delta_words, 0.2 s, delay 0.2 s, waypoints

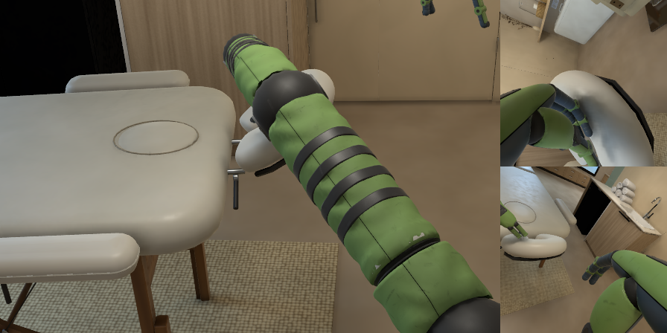R 373 461 1399, 0 100 0, -59 0 81, 118, tips 15 -28 141, 23 110 144, 6 110 144. L -20 662 1426, -32 82 47, -85 -3 -52, 26, tips 15 -20 147, 23 -62 143, 6 -62 144. Camera 1483, -4 48 87, 100 8 0

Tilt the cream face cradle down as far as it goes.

R right 0 tipaway 0 L right 40 down 30 tipnear 1 cw 3 tipleft 6 open 1t500500500m500500500
